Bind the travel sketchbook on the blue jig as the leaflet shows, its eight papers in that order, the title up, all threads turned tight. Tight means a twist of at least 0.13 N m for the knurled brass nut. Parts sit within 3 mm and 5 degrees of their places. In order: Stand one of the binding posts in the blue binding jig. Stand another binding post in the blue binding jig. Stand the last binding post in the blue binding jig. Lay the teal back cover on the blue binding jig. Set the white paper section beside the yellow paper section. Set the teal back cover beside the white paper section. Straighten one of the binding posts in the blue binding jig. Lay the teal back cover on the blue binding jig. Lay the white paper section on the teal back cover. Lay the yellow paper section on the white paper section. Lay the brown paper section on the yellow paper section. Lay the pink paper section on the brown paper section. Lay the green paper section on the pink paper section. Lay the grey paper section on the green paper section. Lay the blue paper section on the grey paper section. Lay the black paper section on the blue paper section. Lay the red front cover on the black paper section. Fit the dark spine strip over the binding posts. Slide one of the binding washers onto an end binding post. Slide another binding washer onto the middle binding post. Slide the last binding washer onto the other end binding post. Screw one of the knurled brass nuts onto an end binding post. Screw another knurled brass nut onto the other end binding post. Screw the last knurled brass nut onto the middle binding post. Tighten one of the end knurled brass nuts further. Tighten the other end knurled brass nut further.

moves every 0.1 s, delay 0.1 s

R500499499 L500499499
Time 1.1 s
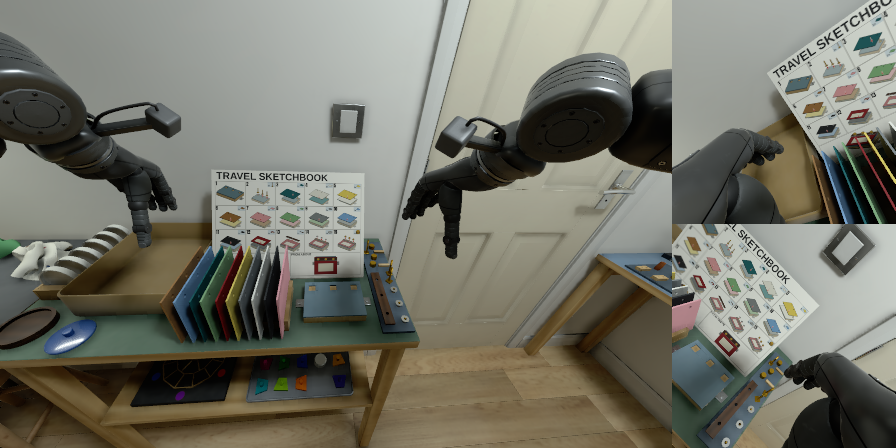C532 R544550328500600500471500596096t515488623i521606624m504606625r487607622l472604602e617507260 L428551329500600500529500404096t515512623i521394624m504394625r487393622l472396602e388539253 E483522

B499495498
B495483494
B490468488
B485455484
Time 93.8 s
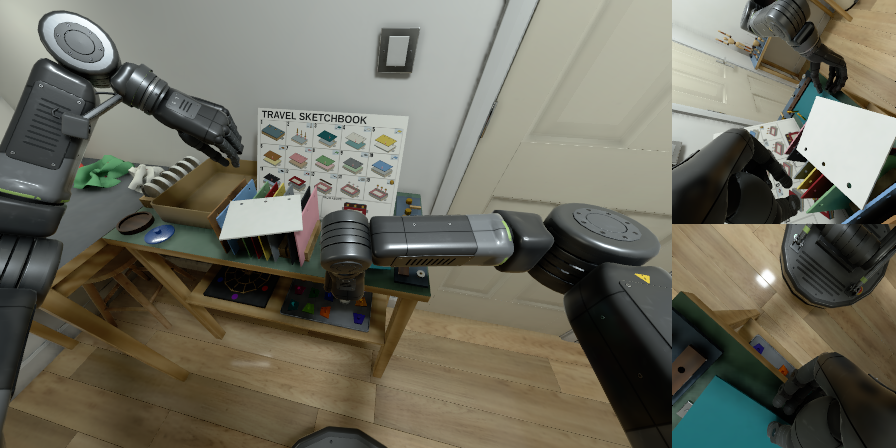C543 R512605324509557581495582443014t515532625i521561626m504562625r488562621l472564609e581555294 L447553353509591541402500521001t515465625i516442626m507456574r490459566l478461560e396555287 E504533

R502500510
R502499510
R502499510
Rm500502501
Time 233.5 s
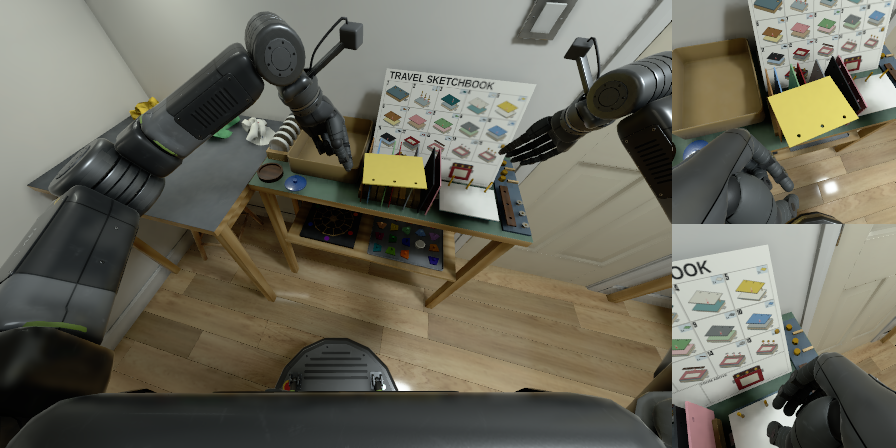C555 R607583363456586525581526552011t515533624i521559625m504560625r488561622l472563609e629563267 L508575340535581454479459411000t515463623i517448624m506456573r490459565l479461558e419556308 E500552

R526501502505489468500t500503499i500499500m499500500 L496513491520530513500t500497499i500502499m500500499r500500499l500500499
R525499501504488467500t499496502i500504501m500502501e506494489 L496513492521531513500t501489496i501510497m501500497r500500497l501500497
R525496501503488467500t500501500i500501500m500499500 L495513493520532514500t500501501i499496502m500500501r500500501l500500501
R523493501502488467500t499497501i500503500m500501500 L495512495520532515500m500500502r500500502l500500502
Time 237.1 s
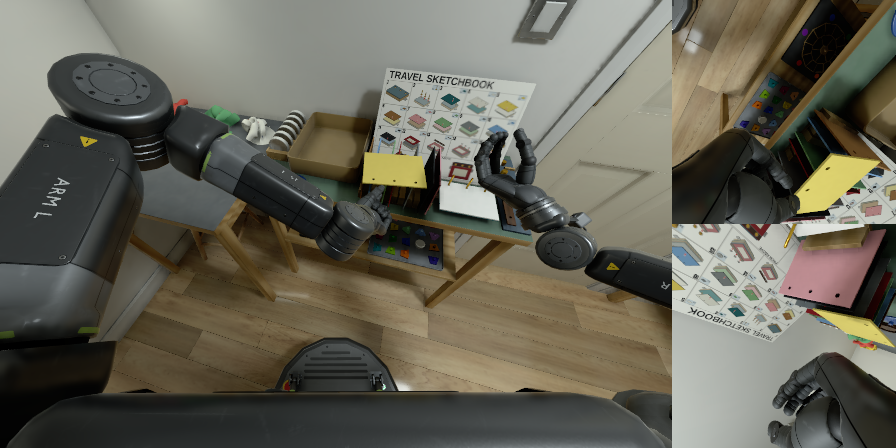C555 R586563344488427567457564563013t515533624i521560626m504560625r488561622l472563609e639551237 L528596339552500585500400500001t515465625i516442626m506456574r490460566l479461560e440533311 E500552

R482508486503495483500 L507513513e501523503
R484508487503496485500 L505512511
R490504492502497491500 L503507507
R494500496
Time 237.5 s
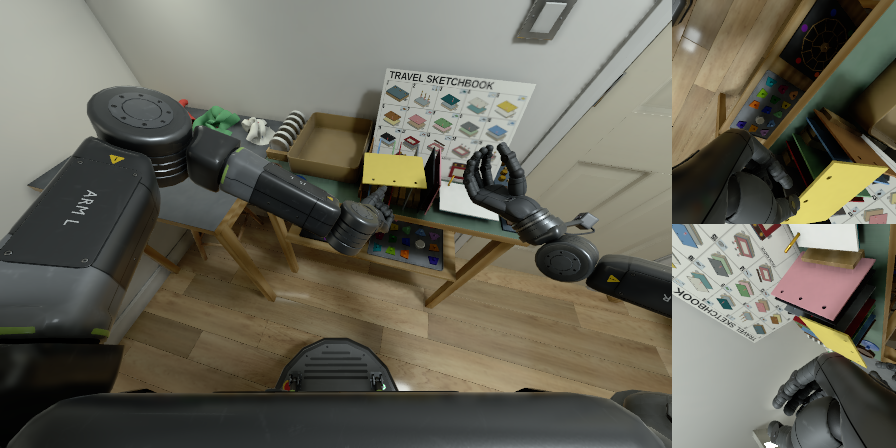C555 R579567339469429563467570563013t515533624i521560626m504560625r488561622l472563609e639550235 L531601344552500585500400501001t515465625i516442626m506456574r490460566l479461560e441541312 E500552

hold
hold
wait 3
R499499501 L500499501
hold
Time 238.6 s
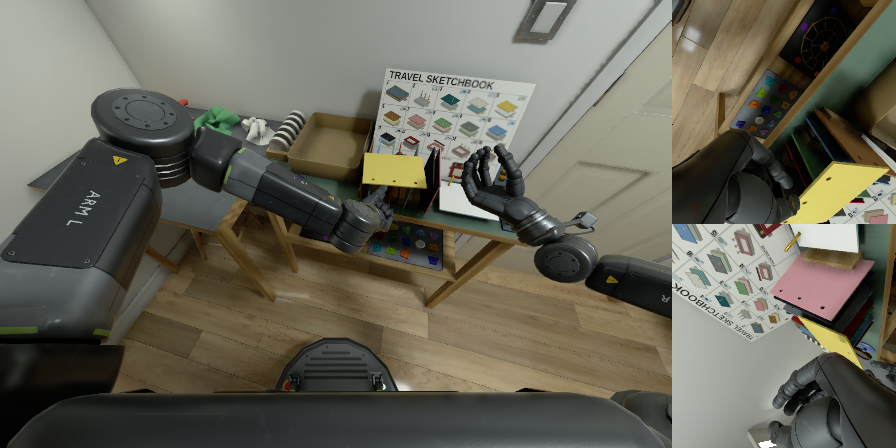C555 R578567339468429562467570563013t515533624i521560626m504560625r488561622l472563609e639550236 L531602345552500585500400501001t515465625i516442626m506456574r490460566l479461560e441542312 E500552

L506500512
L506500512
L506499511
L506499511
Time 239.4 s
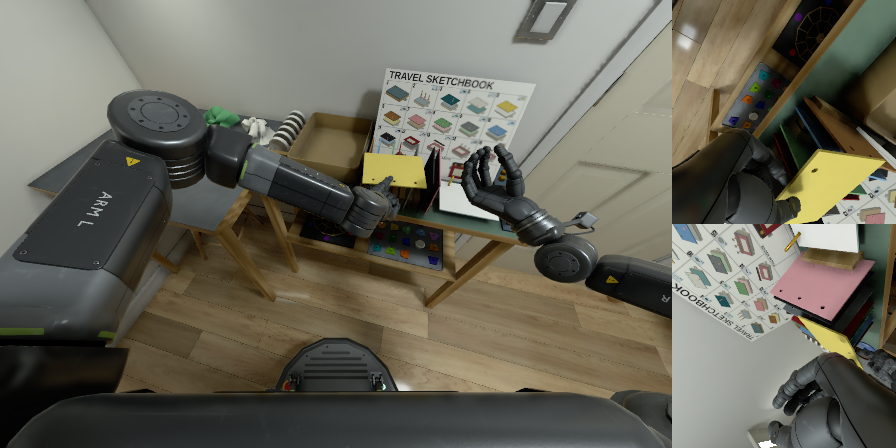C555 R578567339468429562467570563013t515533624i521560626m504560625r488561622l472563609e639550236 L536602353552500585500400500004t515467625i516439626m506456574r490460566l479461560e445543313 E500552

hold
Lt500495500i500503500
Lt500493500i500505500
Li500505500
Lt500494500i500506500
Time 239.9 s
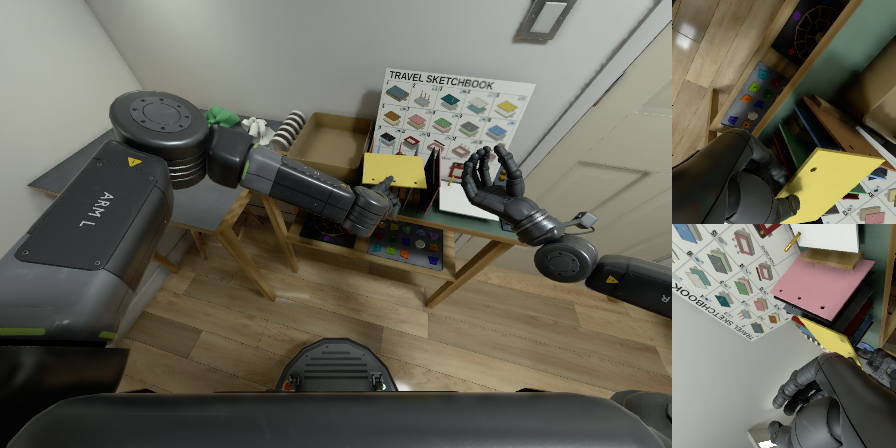C555 R578567339468429562467570563013t515533624i521560626m504560625r488561622l472563609e639550236 L536602354552500585500400500000t515463625i516442626m506456574r490460566l479461560e445543313 E500552

Lt500498500i501506500
Lt501494498i501504498
L499498500t501488496i502509496m500500498r500499498l500499498
L499495500t502482493i503514493m500500497r500500497l501500497
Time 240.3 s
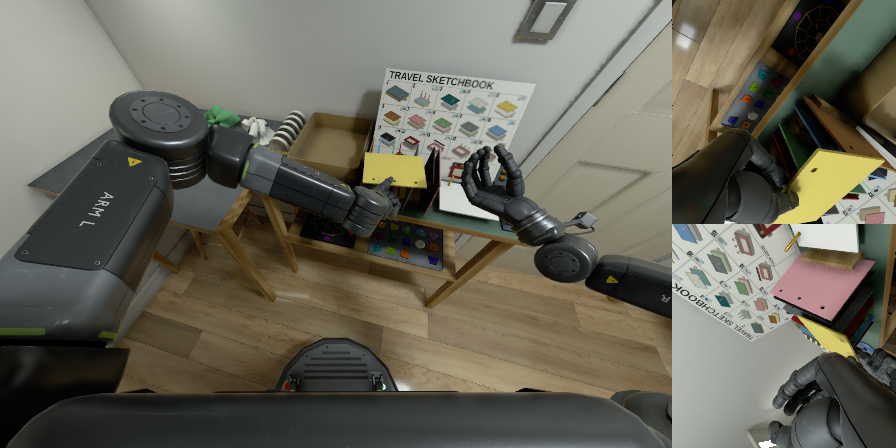C555 R578567339468429562467570563013t515533624i521560626m504560625r488561622l472563609e639550236 L536602354552500585500400500000t515461625i516446626m506456574r490460566l479461560e445543313 E500552

L499490499i502515493m500500497r500500497l501500497
L498486498i502516494m500500497r500500497l501500497
L498483497m500500497r500500497
L497482496i503516494m500500497r500500497l500500498
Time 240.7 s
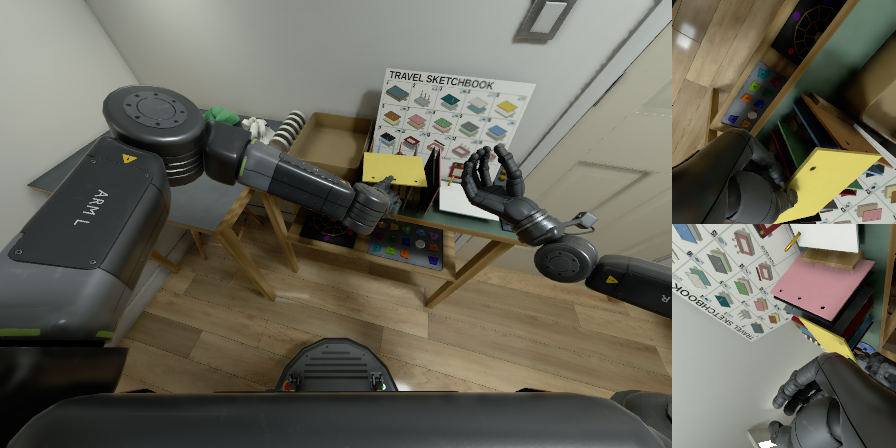C555 R578567339468429562467570563013t515533624i521560626m504560625r488561622l472563609e639550236 L536599353552500585500400500000t515458624i516445625m506456571r490460562l479461556e445541312 E500552

L497480496m500500497r500500497l500500498
L497480495
L497481496m500500497r500499497l500499498
L497487497
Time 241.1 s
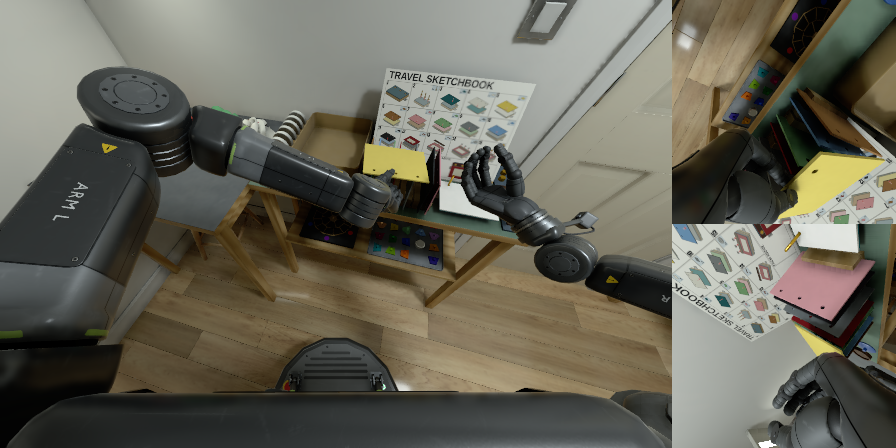C555 R578567339468429562467570563013t515533624i521560626m504560625r488561622l472563609e639550236 L535593352552500585500400500000t515459624i517446626m506456567r490460559l479461554e443536312 E500552

Lm500500497l500499498
hold
Lm500499498r499499499l500499499
hold
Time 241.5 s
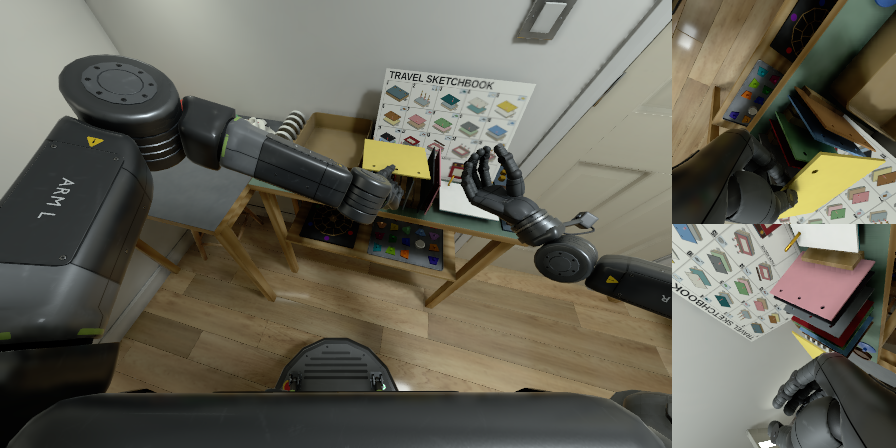C555 R578567339468429562467570563013t515533624i521560626m504560625r488561622l472563609e639550236 L535590352552500585500400500000t515459624i517446626m506456564r491459557l478459551e442533311 E500552

L499497500499498499500
L497495502496496497500r500498499l500499500
L495492505494493494500
L494491506493491493500
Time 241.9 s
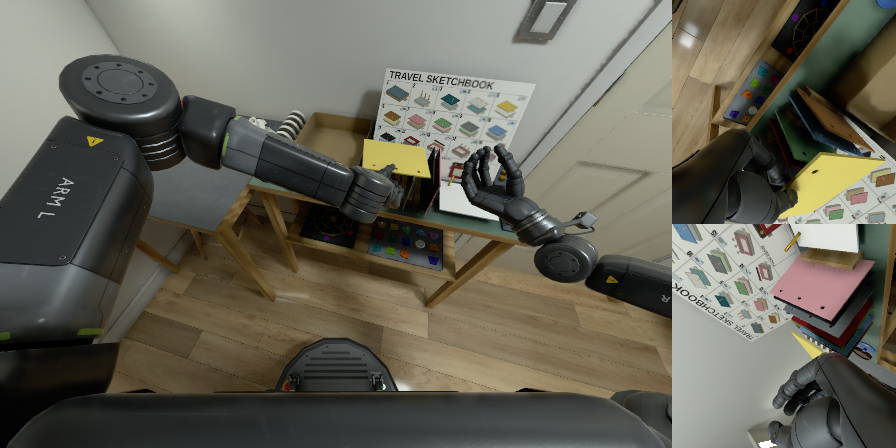C555 R578567339468429562467570563013t515533624i521560626m504560625r488561622l472563609e639550236 L535589352550501586499400502000t515459624i517446626m506455563r490458556l478458551e443533311 E500552

L493490506492490493500
L493489506491490493500
L491487507490489492500
L490487507490489491500
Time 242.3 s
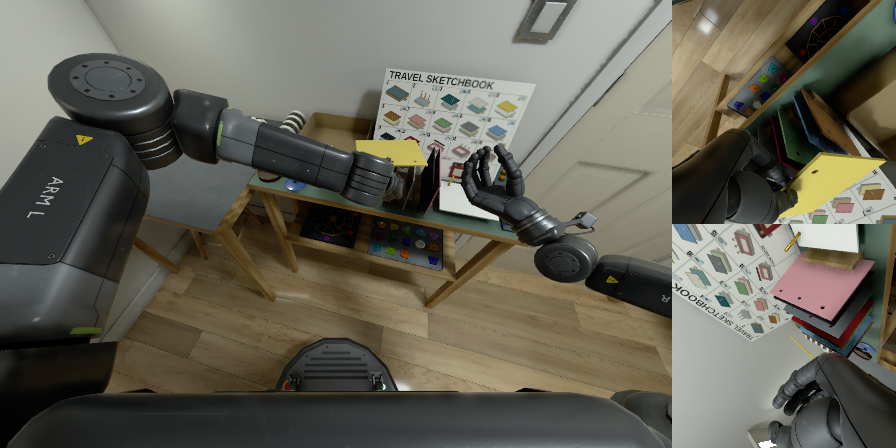C555 R578567339468429562467570563013t515533624i521560626m504560625r488561622l472563609e639550236 L532586355540506592489401511000t515459624i517446626m506455563r490457556l478458551e441533311 E500552

L490486506489489491500
L489486506488488491500
L488485506487488491500
L487485505486487490500
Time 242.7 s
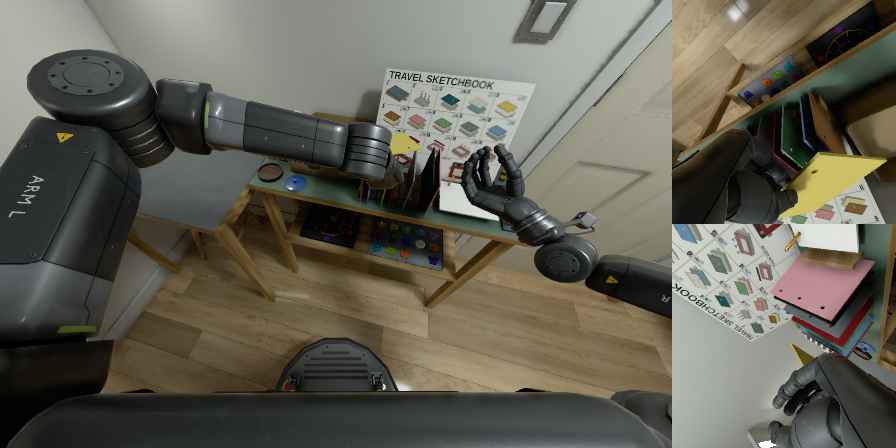C555 R578567339468429562467570563013t515533624i521560626m504560625r488561622l472563609e639550236 L528582357527516595475406523000t515459624i517446626m506455563r490457556l478458551e438532311 E500552

L486485504485487490500
L485485504484487489500e488494497
L484484503483488489500e488495497
L484484502483488489500
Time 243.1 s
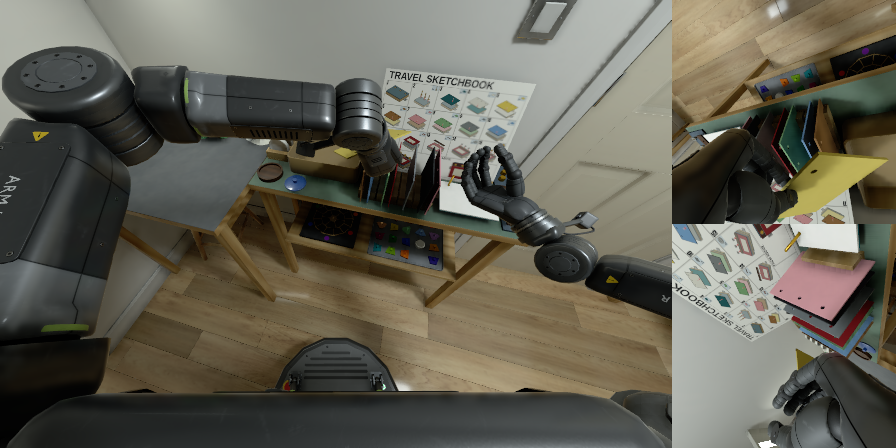C555 R578567339468429562467570563013t515533624i521560626m504560625r488561622l472563609e639551236 L523577359514532594459416535000t515459624i517446626m506455563r490457556l478458551e434531310 E500552

L483486501482488489500
L482486501482488488500
L482485500481489487500
L481485499481489487500t503484494i502516493
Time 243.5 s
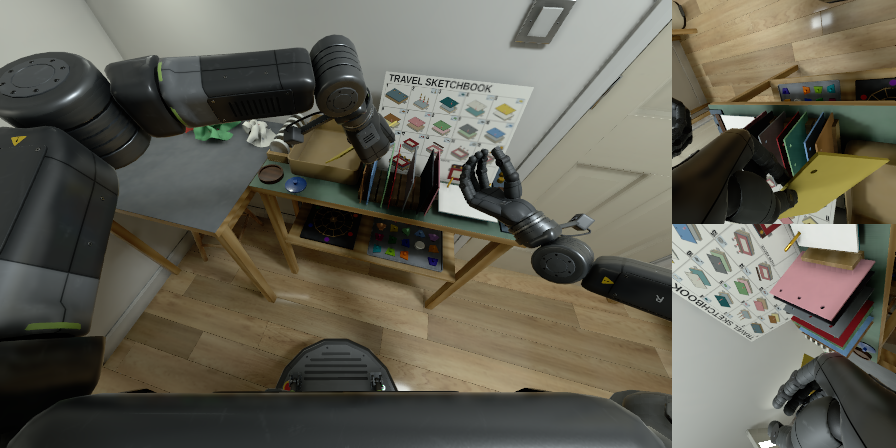C555 R578569340468429562467570563013t515533624i521560626m504560625r488561622l472563609e639551236 L517574360506552585441433545000t515459624i517446626m506455563r490457556l478458551e428532309 E500552

L481485498480490487500
L480485497480491487500
R497499500 L479485497480492486500
R492500503500499502500 L479485496481492486500
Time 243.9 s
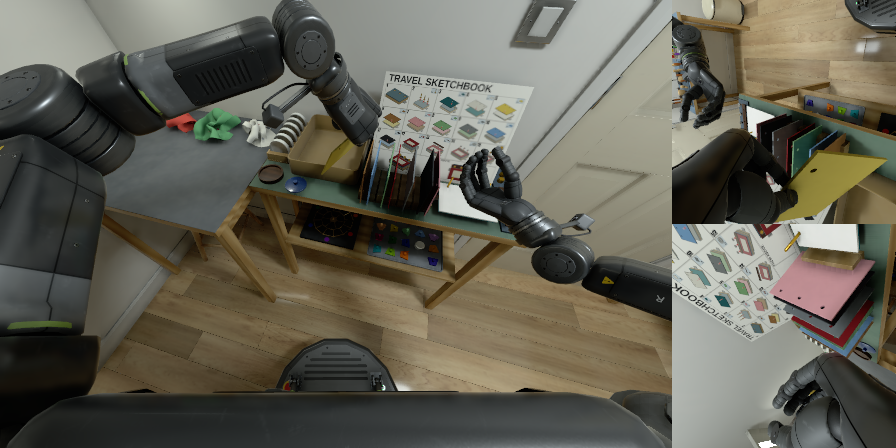C555 R578568340468429562467570563013t515533624i521560626m504560625r488561622l472563609e639551236 L510569359506571570425457550000t515459625i516446625m506455563r490457556l478458551e422534308 E500552

R486500505500499504500 L478485496481493486500
R482501506501498505500 L477485496481494486500
R479501506501498506500 L476485495481495485500
R477501507501497506500 L475484495482495485500e479510492
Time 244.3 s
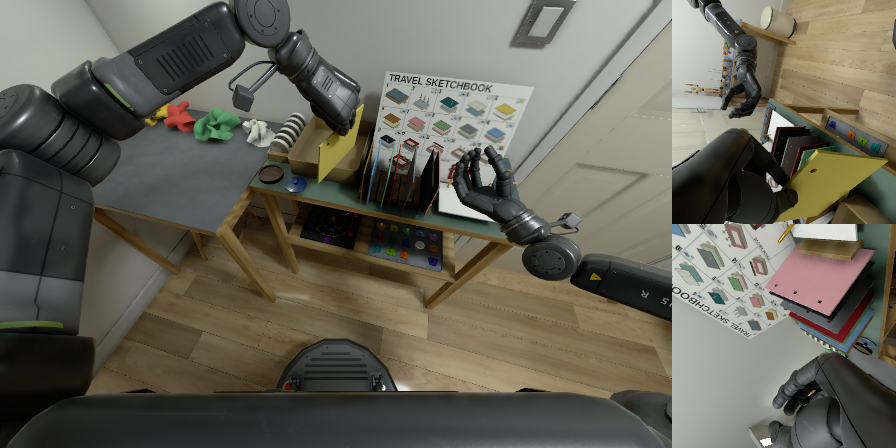C555 R574569341470427562464569563013t515533624i521560626m504560625r488561622l472563609e639555240 L502564357515585551415485550000t515459625i516446625m506455563r490457556l478458551e415539306 E500552

R474500507500497506500e495516522 L474484495483496485500e479510491
R472500507500497506500 L473485495484497485500
R469498508500496505500 L471484495485497484500
R466500508500496505500 L470486494486498484500
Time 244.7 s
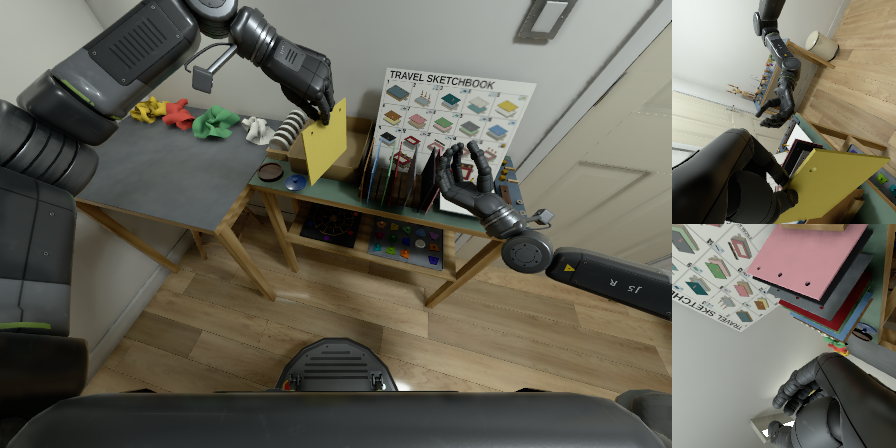C555 R565568344473425560456565562013t515533624i521560626m504560625r488561622l472563609e637560247 L494557354531590532412514546000t516459625i516446625m506455563r490457556l478458551e407542303 E500552

R463499507500495505500 L469486494487499484500
R460498505500495505500 L469486494488499485500
R458498505500494504500 L468487494489499485500e482512488
R455497504499494504500 L467487494490500485500e483511487
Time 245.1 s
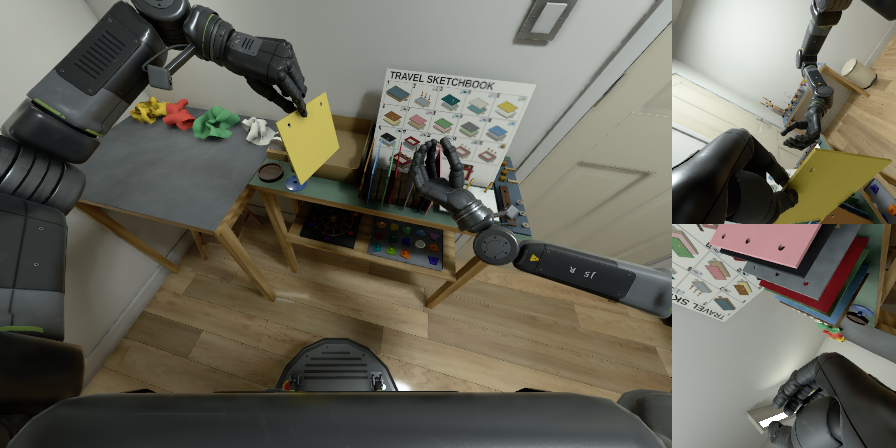C555 R552568347475423558448562559013t515533624i521560626m504560625r488561622l472563609e633568257 L483552352549586517417540539000t516459625i516446625m506455563r490457556l478458551e400548298 E500552

R454496502499493503500 L467488493491501485500e486514489
R452496500500493502500 L468488493492501486500e490521490
R452497499500493501500 L468490493493500487500e493527491
R451496497500493500500 L469490492493501487500e494525491
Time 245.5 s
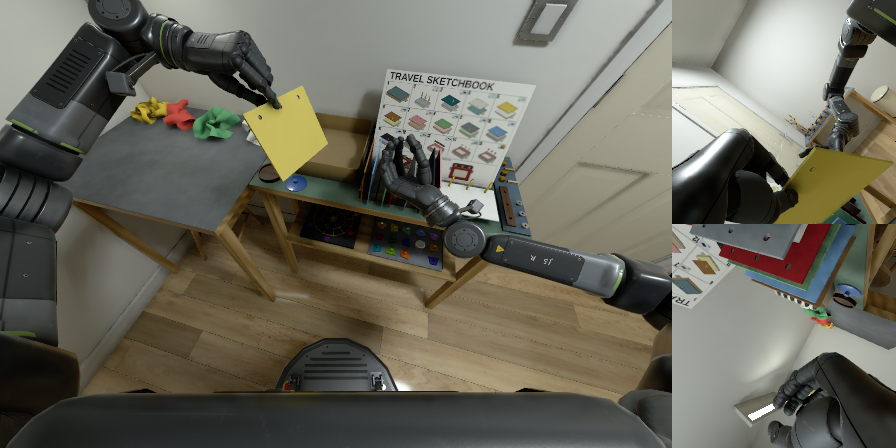C555 R535568348474422557440560554013t515533624i521560626m504560625r488561622l472563609e626575268 L472548350564576507426559533000t516459625i516446625m506455563r490457556l478458551e394554294 E500552

R451496494500493499500 L469491492494501488500e495522491
R452496492500493498500 L470491492495501488500e496519492
R453496491500492497500 L472491492497501489500e498518493
R455496490501492496500 L474492492497501490500e499517494
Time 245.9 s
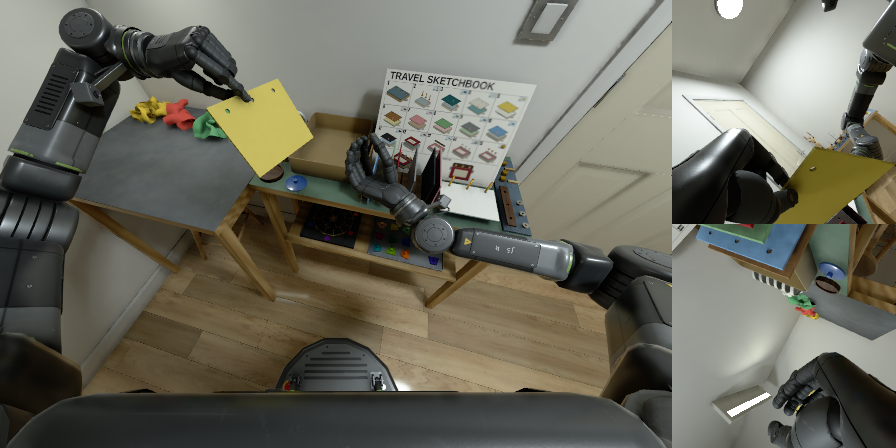C555 R516567347468422554436560548013t515533624i521560626m504560625r488561622l472563609e617580279 L460544347576565501438573528000t516459625i516446625m506455563r490457556l478458551e392563290 E500552

R456498488501493495500 L475491492498501491500e500515496
R458498487501494495500 L477492492498501492500e501515497
R460499486501494495500 L482493494499501493500e502511498
R464499485502494494500 L491496496e502506499
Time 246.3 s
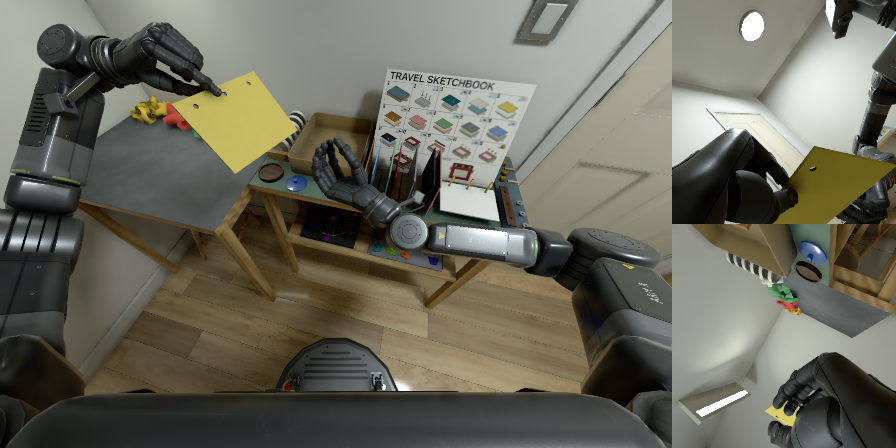C555 R499566343459424550435563543013t515533624i521560626m504560625r488561622l472563609e607580288 L450541344584555499448581527000t516459625i516446625m506455563r490457556l478458551e392569288 E500552

R467500485502494494500
R470501485502494494500
R473501486502495494500e482492515
R476501487503496494500e483491514
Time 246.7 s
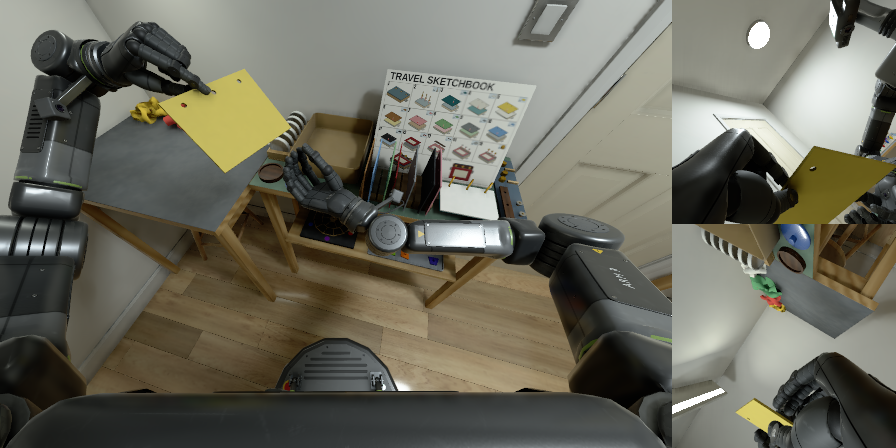C555 R485566337449426545437567540013t515533624i521560626m504560625r488561622l472563609e599580294 L448540343586552498451583526000t516459625i516446625m506455563r490457556l478458551e392571287 E500552

R478501487503496495500e485492513
R481502488502496495500
R486502490501497496500
hold
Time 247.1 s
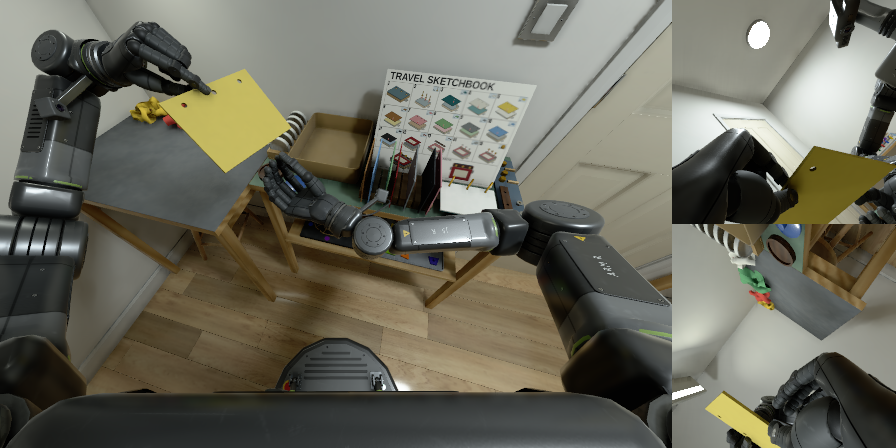C555 R476567332442429539440570538013t515533624i521560626m504560625r488561622l472563609e593577299 L448540343586552498451583526000t516459625i516446625m506455563r490457556l478458551e392571287 E500552

hold
hold
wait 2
R502499499 L502499499
R503499499 L503499498
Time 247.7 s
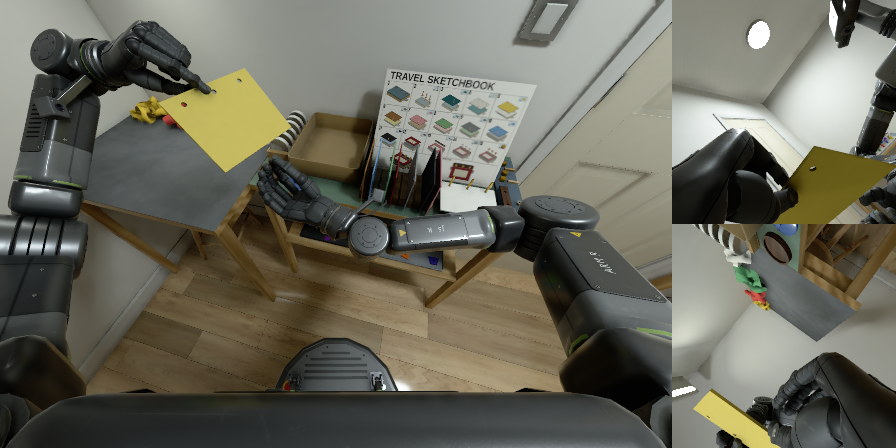C555 R474568331440430538441571538013t515533624i521560626m504560625r488561622l472563609e592576300 L448540343586552498451583526000t516459625i516446625m506455563r490457556l478458551e392571287 E500552

hold
hold
hold
L501498499
B500496499
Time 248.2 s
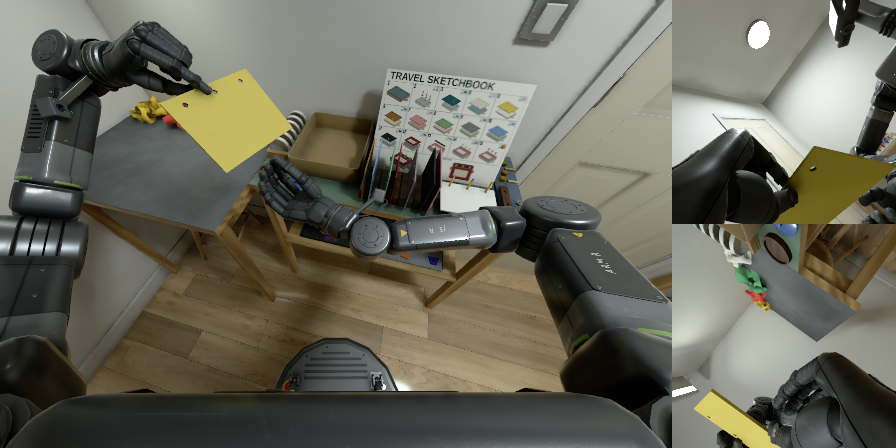C555 R474568331440430538441571538013t515533624i521560626m504560625r488561622l472563609e593576300 L449540343586552498451583526000t516459625i516446625m506455563r490457556l478458551e392571287 E500552

B501487496
B503474493
R506498499 L507498499 B504462490
B505452488
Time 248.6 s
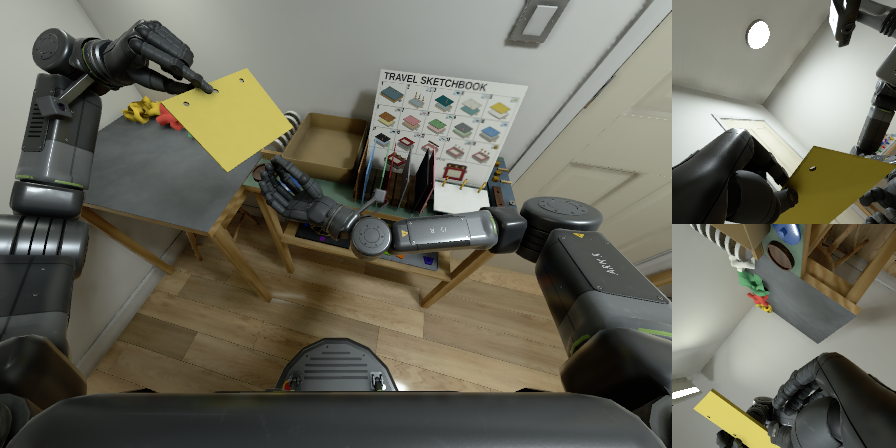C555 R475568331440430538441571538013t515533624i521560626m504560625r488561622l472563609e593576300 L450540343586551498451583526000t516459625i516446625m506455563r490457556l478458551e393571287 E500552

B506444485
B507437484
B507433483
B507430482
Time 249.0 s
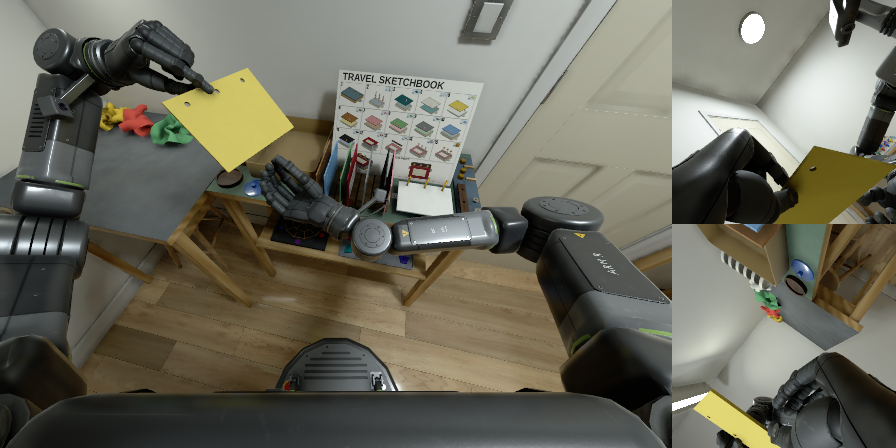C555 R475568331440430538441571538013t515533624i521560626m504560625r488561622l472563609e590576299 L449540343586552498451583526000t516459625i516446625m506455563r490457556l478458551e389571287 E500552

Lt501484494 B507430481
B507432482
B507437483
B506443485
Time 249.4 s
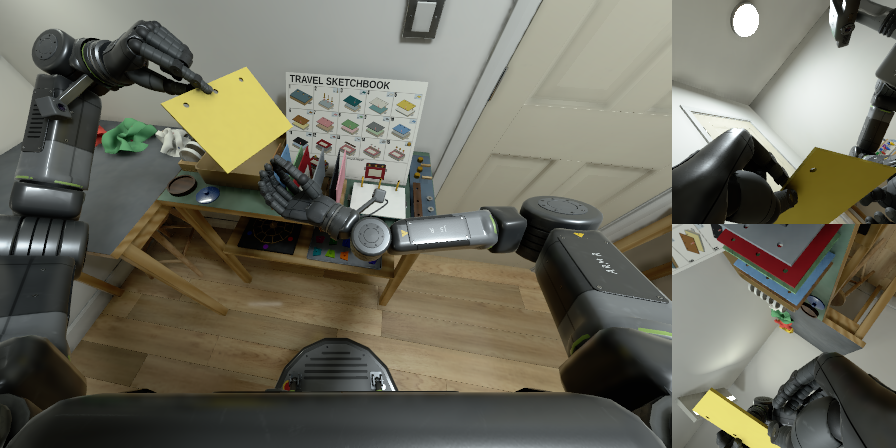C555 R474568331440429538441571538013t515533624i521560626m504560625r488561622l472563609e588576300 L449540343585552498450583526000t515459625i516446625m506455563r490457556l478458551e388571286 E500552

B505451487
B504461490
B503472492
B502483495
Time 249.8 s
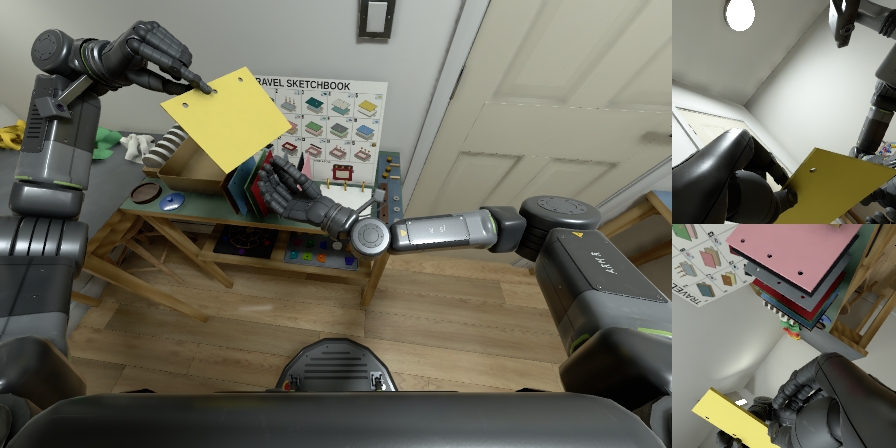C555 R474568331440429538441571538013t515533624i521560626m504560625r488561622l472563609e589576300 L449540343585552498450583526000t515459624i516446625m506455563r490457556l478458551e389571287 E500552

hold
hold
hold
hold
